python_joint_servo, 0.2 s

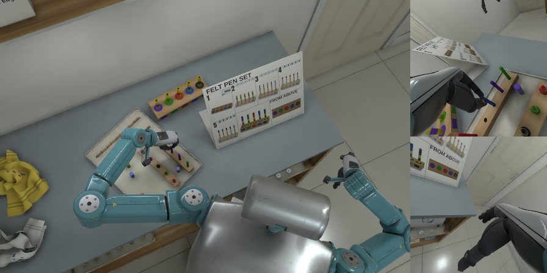R joints 68 43 -39 140 49 -114 64, 463 -193 137, 0 1 -100, 100 0 0, 96, tips 15 -12 123, 21 106 124, 4 106 125. L joints 88 124 -86 127 123 -48 -52, 320 435 85, 3 -3 -100, -76 64 -4, 0, tips 15 -37 124, 16 -56 125, 6 -44 71. Torso joints 178. Base. Camera -74 121 1384, 35 15 -93, 40 -92 0
right.servo_j([1.182, 0.753, -0.674, 2.442, 0.855, -1.991, 1.113])
right.gripper.move(0.096)
right.move_thumb(0.015, -0.012, 0.123)
right.move_index(0.021, 0.106, 0.124)
right.move_middle(0.004, 0.106, 0.125)
left.servo_j([1.540, 2.169, -1.496, 2.223, 2.140, -0.837, -0.907])
left.gripper.move(0.000)
left.move_thumb(0.015, -0.037, 0.124)
left.move_index(0.016, -0.056, 0.125)
left.move_middle(0.006, -0.044, 0.071)
torso.move(0.178)
base.move(0.000, 0.000, 0.000)

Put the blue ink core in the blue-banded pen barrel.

left.servo_j([1.542, 2.178, -1.451, 2.225, 2.156, -0.873, -0.888])
left.move_thumb(0.016, -0.046, 0.121)
left.move_index(0.017, -0.049, 0.122)
left.move_middle(0.006, -0.044, 0.069)
